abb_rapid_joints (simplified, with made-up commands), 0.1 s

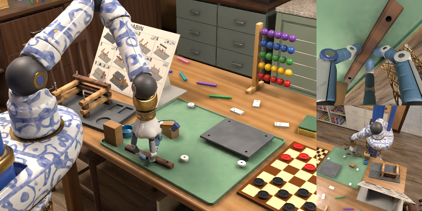R joints 7 60 -57 132 85 46 66, 234 -278 24, 0 0 -100, -97 25 0, 22, tips 0 -25 146, 12 9 146, -14 10 145. Torso joints 532. Base. Camera -786 -801 840, 79 37 -48, 41 -91 -4
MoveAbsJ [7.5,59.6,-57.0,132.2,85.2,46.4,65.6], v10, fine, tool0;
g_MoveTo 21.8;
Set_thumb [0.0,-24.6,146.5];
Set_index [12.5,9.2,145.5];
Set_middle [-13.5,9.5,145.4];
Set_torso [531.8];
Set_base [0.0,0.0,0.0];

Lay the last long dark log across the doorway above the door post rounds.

MoveAbsJ [7.5,59.5,-57.1,132.3,85.2,46.4,65.6], v10, fine, tool0;
g_MoveTo 6.5;
Set_thumb [0.0,-18.1,144.3];
Set_index [10.9,4.1,144.2];
Set_middle [-12.7,5.7,144.6];
